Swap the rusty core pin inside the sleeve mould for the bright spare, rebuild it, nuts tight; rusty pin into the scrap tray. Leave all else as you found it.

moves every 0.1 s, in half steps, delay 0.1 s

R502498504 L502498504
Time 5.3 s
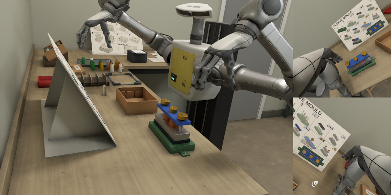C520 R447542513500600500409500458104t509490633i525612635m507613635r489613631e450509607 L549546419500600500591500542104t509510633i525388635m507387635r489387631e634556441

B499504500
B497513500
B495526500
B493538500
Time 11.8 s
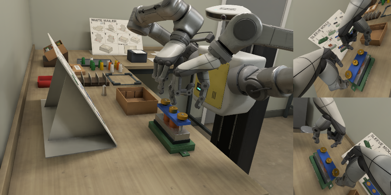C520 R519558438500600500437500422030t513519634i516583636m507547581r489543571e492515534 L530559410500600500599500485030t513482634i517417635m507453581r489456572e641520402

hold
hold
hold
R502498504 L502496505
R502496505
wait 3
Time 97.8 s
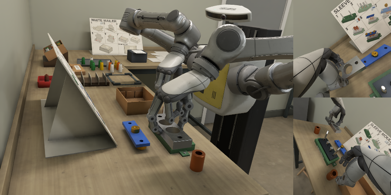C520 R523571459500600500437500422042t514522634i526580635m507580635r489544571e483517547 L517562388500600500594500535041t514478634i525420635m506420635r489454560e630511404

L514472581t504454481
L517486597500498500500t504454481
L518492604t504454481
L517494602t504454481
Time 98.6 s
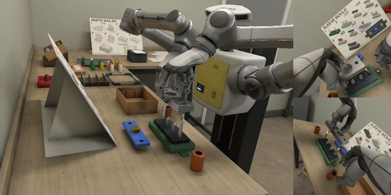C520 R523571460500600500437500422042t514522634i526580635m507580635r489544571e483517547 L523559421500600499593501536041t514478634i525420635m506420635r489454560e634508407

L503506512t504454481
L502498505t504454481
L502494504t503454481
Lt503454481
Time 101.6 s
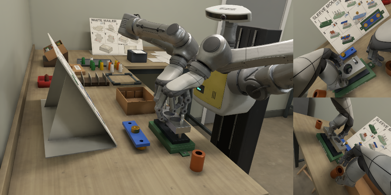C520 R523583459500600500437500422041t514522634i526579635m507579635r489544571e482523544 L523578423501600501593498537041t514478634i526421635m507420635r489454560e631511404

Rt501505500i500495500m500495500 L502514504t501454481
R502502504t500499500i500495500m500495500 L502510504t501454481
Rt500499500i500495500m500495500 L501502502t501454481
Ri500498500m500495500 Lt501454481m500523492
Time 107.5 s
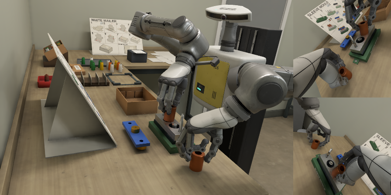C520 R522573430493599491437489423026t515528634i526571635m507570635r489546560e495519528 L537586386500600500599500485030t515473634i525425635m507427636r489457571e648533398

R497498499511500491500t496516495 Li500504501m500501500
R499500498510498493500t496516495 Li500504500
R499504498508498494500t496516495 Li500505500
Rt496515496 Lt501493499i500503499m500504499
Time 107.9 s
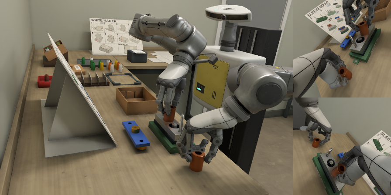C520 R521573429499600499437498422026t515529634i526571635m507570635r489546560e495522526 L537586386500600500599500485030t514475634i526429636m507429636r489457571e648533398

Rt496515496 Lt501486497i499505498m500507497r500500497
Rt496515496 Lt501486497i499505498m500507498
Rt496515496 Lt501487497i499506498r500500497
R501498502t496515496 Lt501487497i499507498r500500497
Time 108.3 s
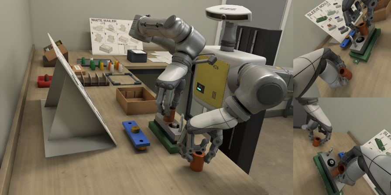C520 R521574429500600500437500422026t515529634i526571635m507570635r489546560e495522526 L537586386500600500599500485026t515473634i526430635m507431635r489457568e648533398

R501504502t495515496 Lt501487497r500500497
R502510504t495515496 Lt501487498r500500497
R502512504t495515496 Lt501487498r500499497
R502512504t496512497i499493498m500496499 Lt501487498r500499497
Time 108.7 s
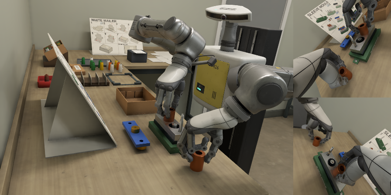C520 R521575429500600500437500422026t515529634i526571635m506570635r489546560e495522526 L537586386500600500599500485026t515473634i526430635m507431635r489457565e648533398

R502506504t499504499i499498499m500499499 Lt501487497r500499497
Rt500499500i500501500m500501500 L502494504t501487497m499506498r500499498
L502482504t501487497
R501494502t500499500 L502464504t501487497r500498499
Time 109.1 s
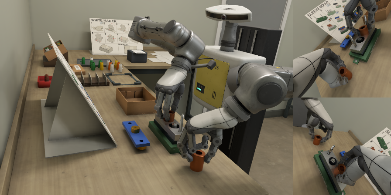C520 R521577429500600500438500422028t515528634i526572635m507571635r489546560e495523526 L537586386500600500599500485026t515473635i526430635m507431635r489455561e648533398

R502482504t500499500i500501500m500501500 L502436504t501486496m500507497
R502466504t500497500i500503500m500503500 L502412504t501484496i499508498m500508497
R501446506t499494500i500506500m500508500r500499503 L500400509t501482495i499509498
R499432512t499496500r500499506 L497398519500500500500t501482496
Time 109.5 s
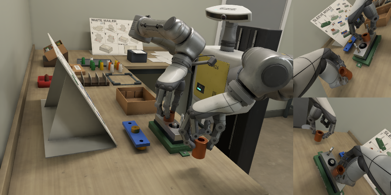C520 R521572429500600500438500422033t514525634i527575635m507574635r489546560e496520527 L537571386500600500599500485026t515473634i526430635m506431635r489453560e647530399

R494438531i499504500r500499507 L489416540499500503500t501483496
R486454552r500499506 L482440563501500506500t501483495
R480470574r500499505e461492555 L474468584501500508500t501483495
R478484593r500499503 L469486597502500510500t500483495
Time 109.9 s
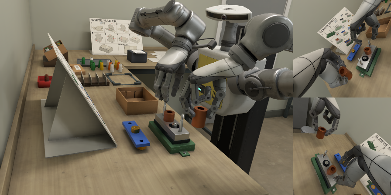C520 R519561437500600499438499422042t514522634i526580635m507580635r489544568e491515536 L534555396496600500599504486025t515472634i526430636m506431635r489453560e645525400

R475490601r500499502 L469496597502500510500t500483496
R475490601 L473500588502500510500t500483496
R477492596 L482514567t500483496
R481492585 L488532542502502505500t500483496m500508497
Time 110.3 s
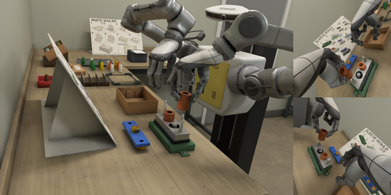C520 R514559455500600499438499422042t514521634i526580635m507580635r489543571e483514549 L528555413490600501599510486025t515472634i526430636m506431635r489453560e644522401

R486492561 L496546519t500483496
R489496540 L501552506501500502500t500483495
R496498521 L503544501t500483495
L503528501t500483495
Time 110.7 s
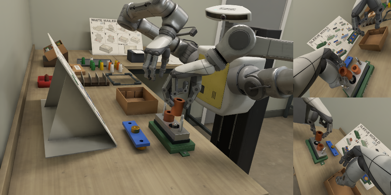C520 R511558469500600499438499422042t514521634i526580635m507580635r489543571e478513563 L526566419489599502598512485025t515472634i526430636m507431635r489453560e644524401

L502512504t500483496
L502502504t500483496
Lt500483496
Lt500483496
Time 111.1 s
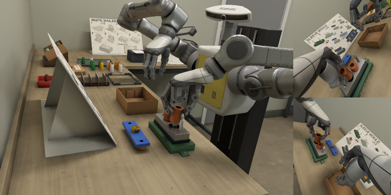C520 R511558470500600500438500422042t514521634i526580635m507580635r489543571e478513562 L526569419488599502598512485025t515472634i526430636m507431635r489453560e644525400

Lt500483495
Lt500483495
Lt500483495
Lt500483496i498510497
Lt500483496
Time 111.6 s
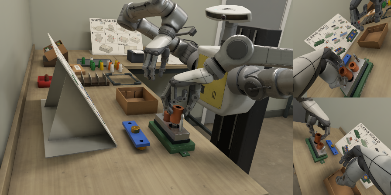C520 R511558470500600500437500422042t514521634i526580635m507580635r489543571e478513562 L526569419488599502598512485025t515472634i526430636m507431635r489453560e644525400

L501504502t500483496
L502510499t500483495
L500510500t500483495i498509497
L501508502t500483495
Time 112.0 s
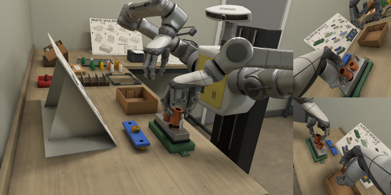C520 R511558470500600500438500422042t514521634i526580635m507580635r489543571e478513562 L526571418488599502598512485025t515472634i526430636m507431635r489453560e644525400

L502504504t500483496
L502502504t500483496
L503500503t500483496
L505498502t500482496
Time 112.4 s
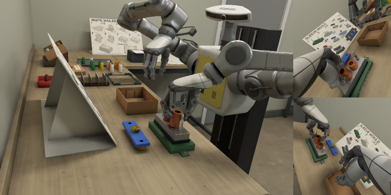C520 R511558470500600500438500422042t514521634i526580635m507580635r489543571e478513562 L526572418488599502598512485026t515473634i526430635m507431635r489453560e644525400

L505496502499500498500t499482495
L503498503500500496500t499483495
L497498503498500490500t499483495
L495498504498500486500t499483496
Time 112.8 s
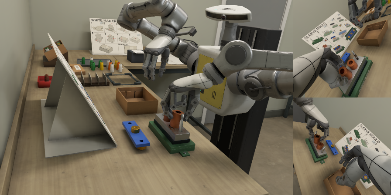C520 R511558470500600500437500422042t514521634i526580635m507580635r489543571e478513562 L526573418492600501599508485025t515472634i526430635m507431635r489453560e642522401

L495500504498500486500t499483496
L495504504498500490500t499483496
Lt499483495
L502498504499500498500t499483495
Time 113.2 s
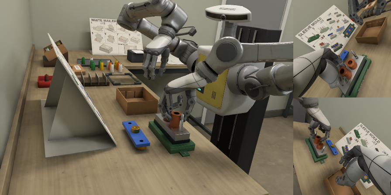C520 R511558470500600500438500422042t514521634i526580635m507580635r489543571e478513562 L525574418500600500599501485026t515473634i526430635m507431635r489453560e638515403

Lt499483495
Lt499483496
Lt499483496
L501502502t499483496
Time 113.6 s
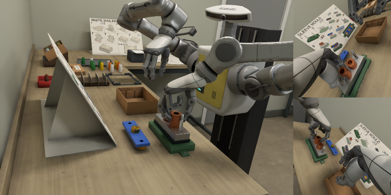C520 R511558470500600500438500422042t514521634i526580635m507580635r489543571e478513562 L525574418500600500599500485026t515472634i526430635m507431635r489453560e637514404

L501510502t499483496
L502514504t498483495
L502514504t499487497i499507498m500506498
Lt499496499i500502499m500502499
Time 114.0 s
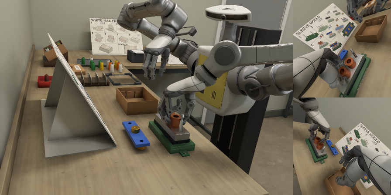C520 R511558470500600500437500422042t514521634i526580635m507580635r489543571e478513562 L525577418500600500599500485026t515473634i526430635m507431635r489453560e637514404

Lt500501500i500499500m500499500
hold
L502494504i500499500m500499500
L502482504t500501500i500499500m500499500
L501466502t500503500i500497500m500497500
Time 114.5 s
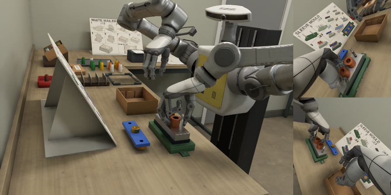C520 R511558470500600500437500422042t514521634i526580635m507580635r489543571e478513562 L525577418500600500599500485030t514474634i526428635m507429636r489453560e637514404

L501446502t499506500i500493500m500492500r500501503
L497436503500498500500t500501500i500498500m500496500r500502505
L484448503500490500500t500502500i500497500m500496500r500501506
L470470502499484498500t499503500i500495500m500495500r500501506
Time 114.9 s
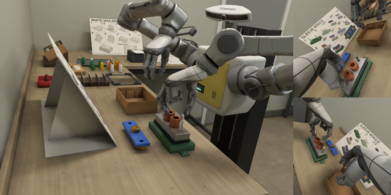C520 R511558470500600500437500422042t514521634i526580635m507580635r489543571e478513562 L524566418499600500599501487038t514478634i526424635m507423636r489455564e636511406

L452486501499476498500t499507500i500491500m500491500r500501505
L439494501500468500500r500502504
L432498500499466503500t500503500r500501502e427444537
L430498500499464503500e423462528
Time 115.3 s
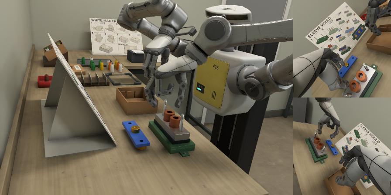C520 R511558470500600500437500422042t514521634i526580635m507580635r489543571e478513562 L515563418501600500600499503052t513484634i526416635m507415636r489456570e627500412

L435500501498466501500e426482515
L441504500499470503500e431496507
L456520500499476503500e446508497
R502498504 L472536501499484503500e458516490
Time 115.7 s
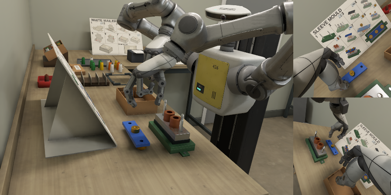C520 R511558470500600500437500422042t514521634i526580635m507580635r489543571e478513562 L499564418501600500595499530054t513485634i526415635m507414636r489457571e609495416

L486538502499492503500e474524481
L496532502e486528478
L501518502e494520485
hold
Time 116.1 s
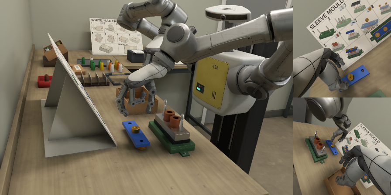C520 R511558470500600500437500422042t514521634i526580635m507580635r489543571e478513562 L496572417500600500594500535054t513485634i526415635m507414636r489457571e606500413

L502498504
hold
hold
L501510502
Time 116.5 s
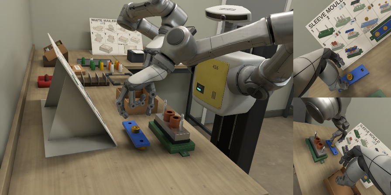C520 R511558470500600500437500422042t514521634i526580635m507580635r489543571e478513562 L496572418500600500594500535054t513485634i526415635m507414636r489457571e606500412

L501524502
L501540502
L503552501
L503552501
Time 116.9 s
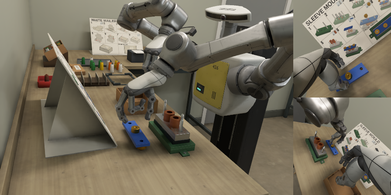C520 R511558470500600500437500422042t514521634i526580635m507580635r489543571e478513562 L496579418500600500594500535054t513485634i526415635m507414636r489457571e604502411

L502542504t501497500i500502500m500502500
L502528504t501493500i500505500m500505500
L501518502t501494500m500505500
L501508502t501495500i500505500m500505500
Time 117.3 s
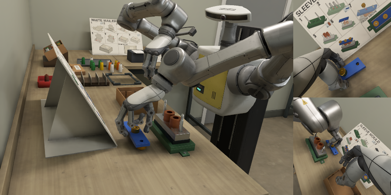C520 R511558470500600500437500422042t514521634i526580635m507580635r489543571e478513562 L496588418500600500594500535046t514480634i526418635m507418636r489457571e602504410

Lt501496500i500505500m500505500
Lt500501500i500505500m500505500
Li500502500m500502500
Lt501488498i499505499m500505498r500500499
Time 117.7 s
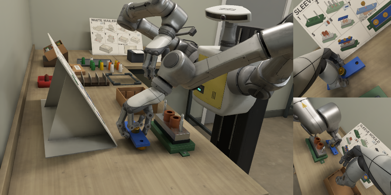C520 R511558470500600500437500422042t514521634i526580635m507580635r489543571e478513562 L496589417500600500594500535040t514479634i526423636m507422636r489457571e602504410

Lt502476494i498511497m500511496r500500497
Lt503468490i498515496m499515494r500500497
Lt503469491r500500497
Lt503469491i498516496m499516495r500500497
Lt502469491r500500497
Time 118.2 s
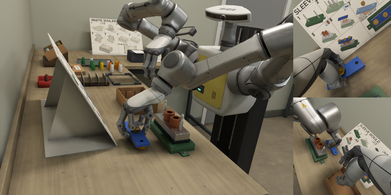C520 R511558470500600500437500422042t514521634i526580635m507580635r489543571e478513562 L496589417500600500594500535036t514476634i525423635m506423635r489457568e602504410

L501494502t502469490r500499497
L501486502t502469490r500499497
L502474504t502469490r500499497
R502498504 L502458504t502469490i499516496r500499497
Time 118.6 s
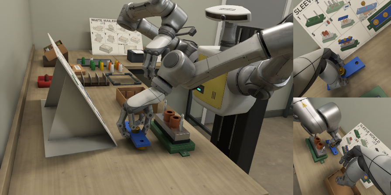C520 R511558470500600500437500422042t514521634i526580635m507580635r489543571e478513562 L496588417500600500594500535036t514476634i525424635m506424635r489456564e602504410

L500444504t502469490
L500428504t502469490r500499499e510484509
L502414504t502469490r500499499
L511414504t502469490
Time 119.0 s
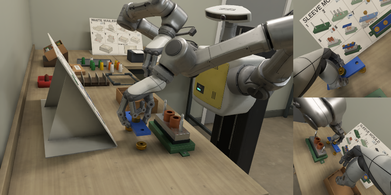C520 R511558470500600500437500422042t514521634i526580635m507580635r489543571e478513562 L496575417500600500594500535036t514476634i526424635m506424636r489454561e606500412

L521422508t501469490
L541442513t501469490
L562464516t501469490
L581484519499498498500t501469490
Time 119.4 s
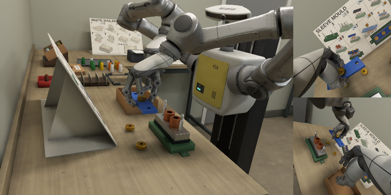C520 R511558470500600500438500422042t514521634i526580635m507580635r489543571e478513562 L502562419499600500594501535036t514476634i526424635m506424636r489454560e617499412

L589494522t501469490
L580498522t501469490
L562500516t501469490
L538508512t501469490
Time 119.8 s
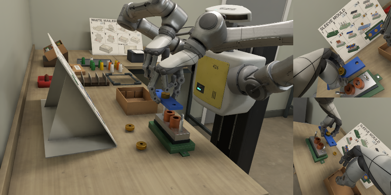C520 R511558470500600500438500422042t514521634i526580635m507580635r489543571e478513562 L518561422499600500593501536036t514476634i526424635m506424636r489454560e629505408

L518514507t501469490
L507510506t501469490
Lt501469490
L502496504t500469490
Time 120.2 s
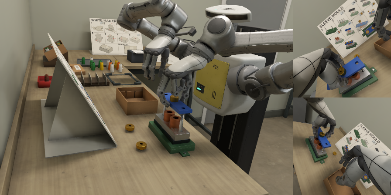C520 R511558470500600500437500422042t514521634i526580635m507580635r489543571e478513563 L523564423500600500593500536036t514476634i526424635m506424636r489454560e633509406

Lt500469490
Lt500469490
Lt500469490
Lt500469490
Lt500469490
Lt500469490
L503500501501500502500t500469490
L503506501t500469490
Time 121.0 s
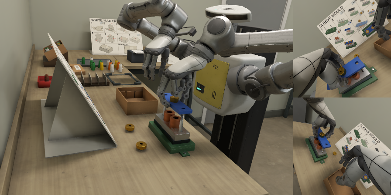C520 R511558470500600500438500422042t514521634i526580635m507580635r489543571e478513562 L523564423500600500593500536036t514476634i526424635m506424636r489454560e633509406

L503510503501500502500t500469490e499512492
L502508504t500469490
L501502502t499469490
Lt499469490
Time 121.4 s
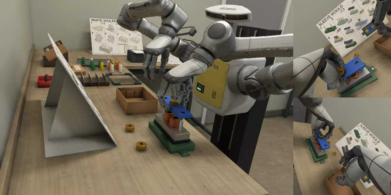C520 R511558470500600500438500422042t514521634i526580635m507580635r489543571e478513562 L523567423499600501593501536036t514476634i526424635m506424636r489454560e633511405

L502496504t499469490
Lt499469490
Lt499469490
L502502504t499469490
L502510504t499469490
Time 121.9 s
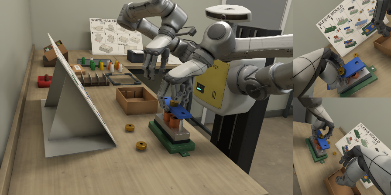C520 R511558470500600500437500422042t514521634i526580635m507580635r489543571e478513562 L523568423499600500593501536036t514476634i526424635m506424636r489454560e633512404

L502516504t499469490
L501516502t499470490
L501512502t499470490
L502508504t499469490
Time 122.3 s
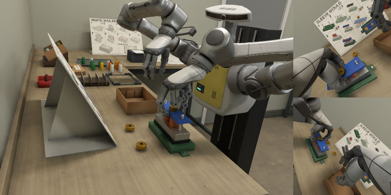C520 R511558470500600500437500422042t514521634i526580635m507580635r489543571e478513562 L523572423499600501593500536036t514476634i526424635m506424636r489454560e633512404

Lt498469490
Lt498469490
Lt498470490
Lt498470490
L501500502t498477494i499512497m500512496
Lt499492499i500504500m500504499
L501498502t500500501i500499500m500499500
Lt500501500
Li500499500m500499500
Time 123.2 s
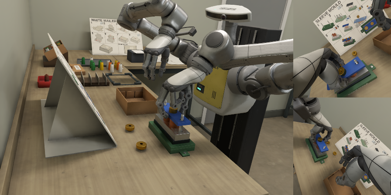C520 R511558470500600500437500422042t514521634i526580635m507580635r489543571e478513562 L523573423499600500593501536039t514478635i526423636m507422636r489454560e633512404

Lt500500499i500499500m500499500
L502496504t500502500i500497500m500497500
L502488504t499506500i500494500m500494500r500501503
L502478504t499506500i500493500m500493500r500502506
L502466504i500496500r500503507
